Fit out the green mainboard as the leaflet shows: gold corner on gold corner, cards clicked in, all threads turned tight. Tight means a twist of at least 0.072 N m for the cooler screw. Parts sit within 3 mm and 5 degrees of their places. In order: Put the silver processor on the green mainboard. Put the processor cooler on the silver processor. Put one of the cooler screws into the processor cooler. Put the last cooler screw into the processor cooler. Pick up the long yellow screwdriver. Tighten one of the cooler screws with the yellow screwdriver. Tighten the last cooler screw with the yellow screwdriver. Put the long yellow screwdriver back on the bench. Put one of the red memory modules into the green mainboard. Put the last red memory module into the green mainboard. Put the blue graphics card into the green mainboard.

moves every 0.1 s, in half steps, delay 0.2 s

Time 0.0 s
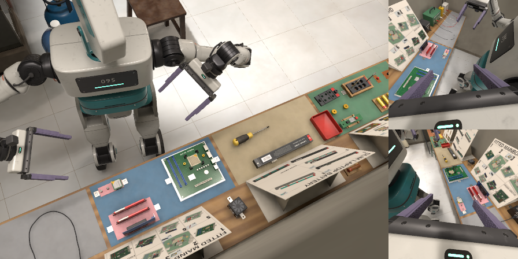C564 R415767346574565514505515401128e319766377 L502754395437568462428468561128e570765462

hold
B500500502
B500500506
B500500512
B500500519
B500500525
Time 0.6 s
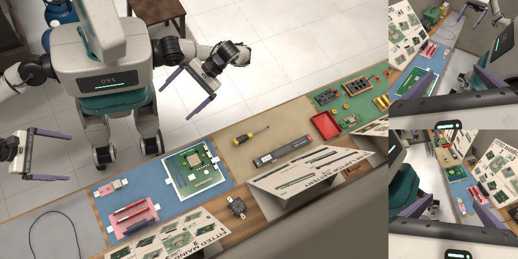C564 R416767345574565515506515401128e319766376 L503754395438568461427468560128e570765463

B500500531
B500500537
B500500542
R503500500 L502500501 B500500547
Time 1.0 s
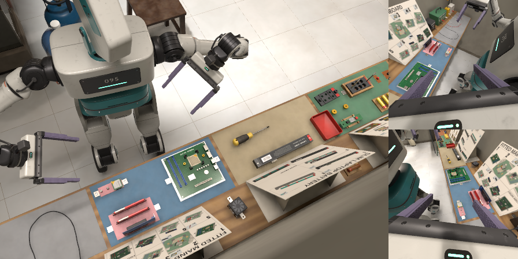C564 R425767344573565521515515402128e324766367 L507754401441568456422468554128e568765473

B500500552
B500500557
B500500562
B500500566
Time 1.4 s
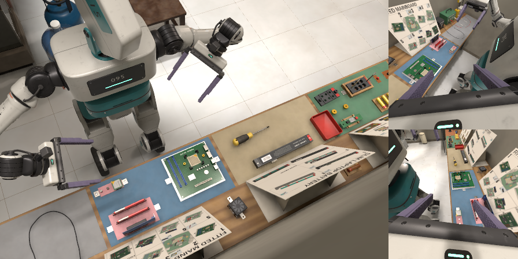C564 R440767343569565532529515406128e337766351 L512754412449568448415468542128e562765492

B500500569
B500500572
L499500502 B500500575
B500500578
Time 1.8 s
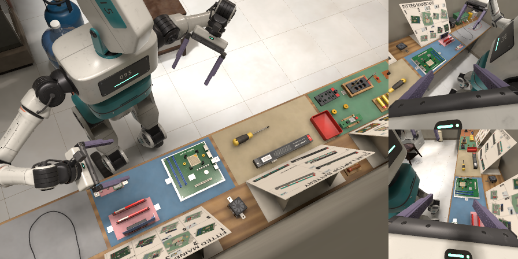C564 R461767346560565546548516414128e357766333 L517754429461568438408468523128e550765516

B500500580
B500500581
B500500582
B500500582
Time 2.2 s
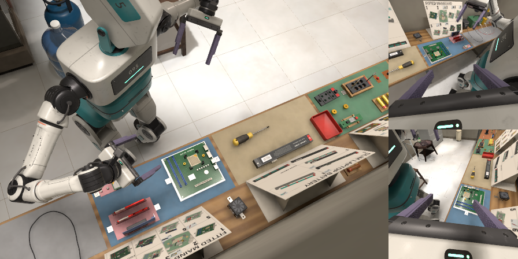C564 R483767355547565559568516428128e386766317 L518754449477568430405468500128e529765541

B500500583
B500500583
B500500582
B500500580
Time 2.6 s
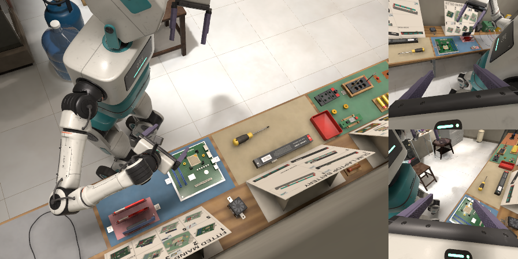C564 R504767370531565569584516448128e420766309 L513754470495568427408468476128e501765561

B500500578
B500500576
B500500573
B500500570
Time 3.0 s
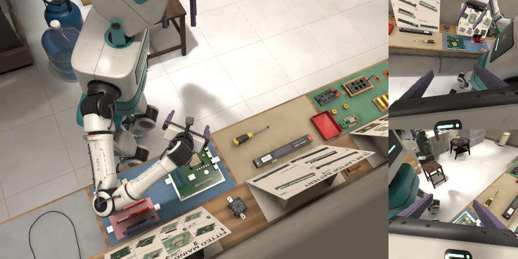C564 R520767389513565575594516470128e454766309 L504754488514568428417468454128e469765574

B500500567
B500500564
B500500559
B500500554
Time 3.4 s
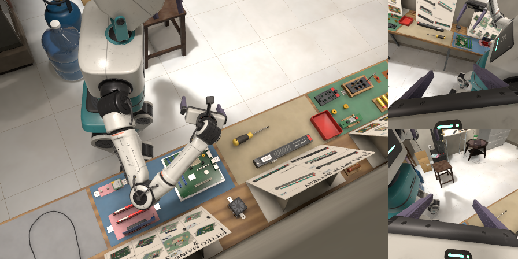C564 R530767408497565576598516491128e483766316 L493754501529568432429468437128e440765578

B500500549
L501500498 B500500545
B500500539
B500500533
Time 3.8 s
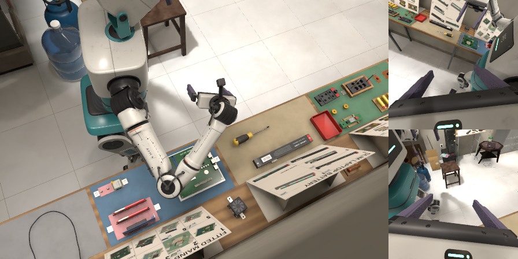C564 R534767424484565574599515507128e504766326 L483754510539568438440468427128e416765576

B500500527
B500500522
R500500497 B500500516
B500500509
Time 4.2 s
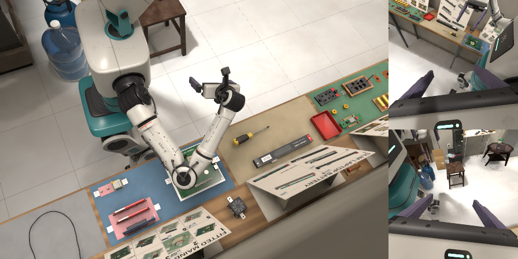C564 R535767434477565572597515517128e516766333 L476754514545568442448468421128e402765573

B501500503
B509500500
L503500500 B523500500
L506502502 B538500500
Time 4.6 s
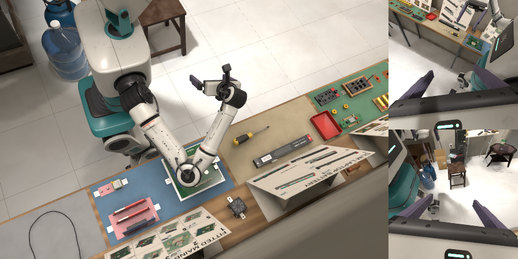C564 R536767436476565572597515519128e519766336 L475754515547568443450468420128e398765572

B549500500
B555500500
B557500501
B554500501
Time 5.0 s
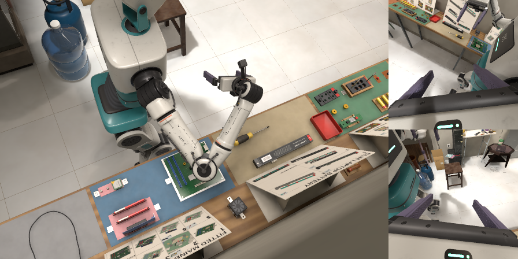C564 R552767442476565572597515519128e533766341 L492754522547568443450468420128e412765578

B546500500
B533500500
B519500500
B506500499
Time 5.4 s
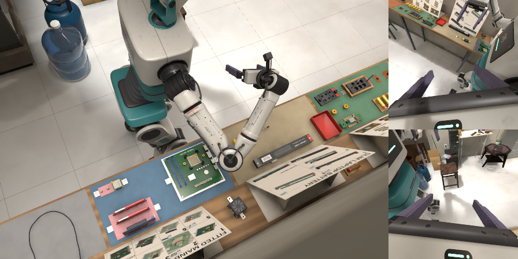C564 R574767451475565571597516519128e555766350 L513754530546568443450467420128e434765587

B499500495
B498500488
B499500480
B500500474
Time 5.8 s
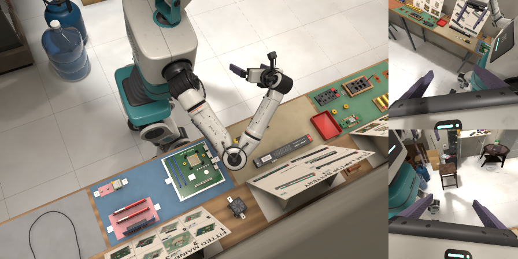C564 R576767451476565572597515518128e559766352 L516754531546568443449468420128e439765589

B501500467
B501500461
R501500498 B501500455
L501500498 B500500449
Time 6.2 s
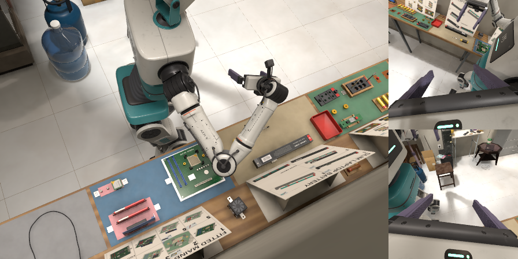C564 R575767442483565574598515509128e550766345 L522754527541568439442468425128e449765591

B500500443
R498500499 B500500438
B500500434
B500500430
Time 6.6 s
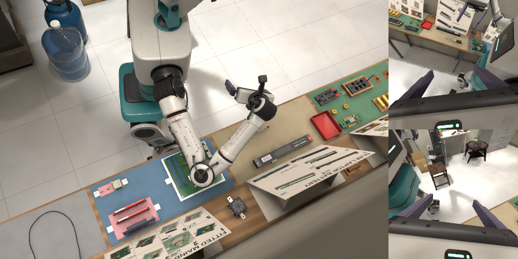C564 R571767426495565576599515493128e531766335 L533754519530568433430468436128e470764594

B500500427
B500500424
B500500421
B500500420
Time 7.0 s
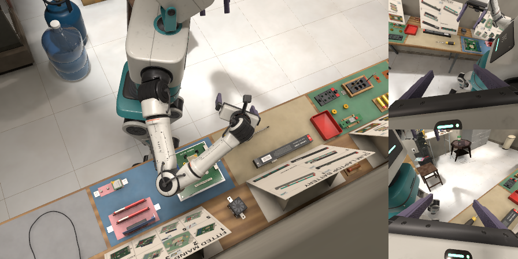C564 R561767406512565575595515472128e503766326 L544754505514568428418468453128e500764592

B500500419
B500500418
B500500418
B500500419
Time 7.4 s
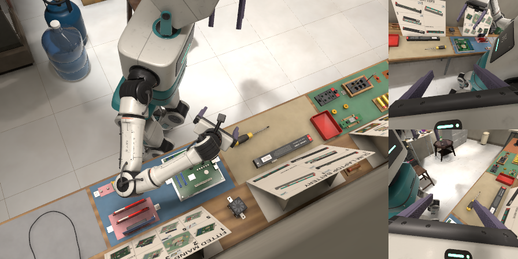C564 R545767387530565569585515449128e470766324 L554754486496568427409468475128e532764583

B500500420
B500500422
B500500425
B500500428
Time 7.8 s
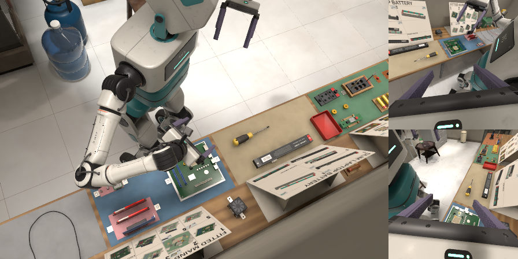C564 R525767372547565560569515429128e436766330 L558754466478568430405468498128e561764565

B500500432
B500500436
B500500440
B500500445
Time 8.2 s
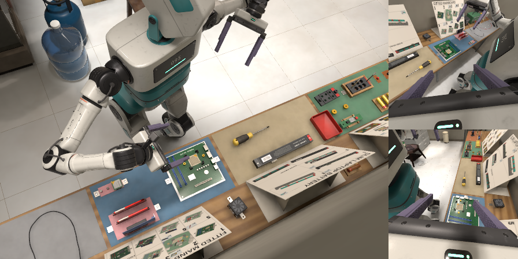C564 R505767364559565548552515416128e408766343 L558754448463568437407468519128e583764543

B500500451
B500500457
B500500463
B500500470
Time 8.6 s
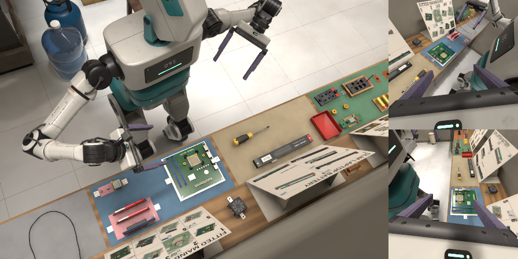C564 R489767360566565538537515408128e389766356 L555754435453568444412468534128e596764524

B500500477
R502500501 L502500501 B500500483
R503500500 B500500490
hold
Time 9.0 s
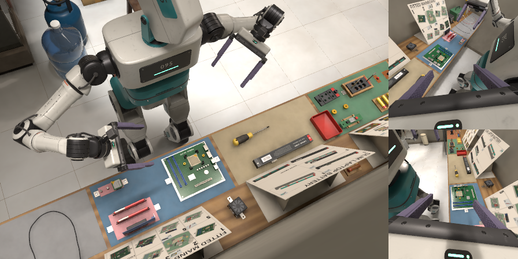C564 R480767360569565532529515406128e379766365 L552754429449568448415468542128e601764512

hold
hold
hold
R483520490494498508500
R466542478487496518485
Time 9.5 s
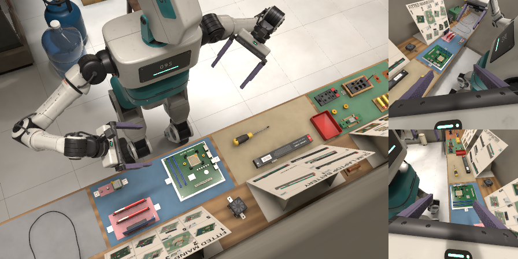C564 R479767360569565531528515405128e378766367 L552754428448568448415468543128e602765510

R452560471483494524500
R444572468480492528464
R443578466481492530500
R446580466480492532466
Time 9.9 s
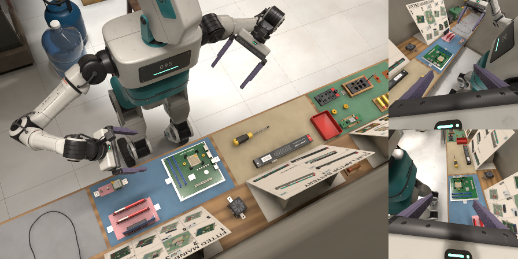C564 R473775356560575527530511405126e376764368 L552754428448568448415468543128e602765510

R449580468480492532500
R449580471482492532479
R454582472482490532500
R459586475482490532487
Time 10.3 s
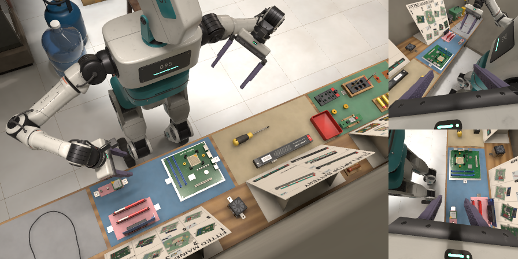C564 R461793348539590518534504406070e374762369 L552754428448568448415468543128e602765510

R465586480482490532500
R470584483482490532500
R481570489486492527500
R489552495490496520500
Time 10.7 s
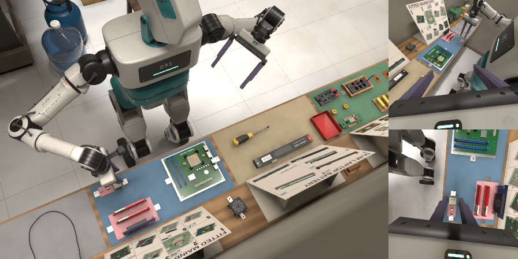C564 R451812343515599507541501409037e376765369 L552754428448568448415468543128e602765510

R495528497495498511500
hold
hold
hold
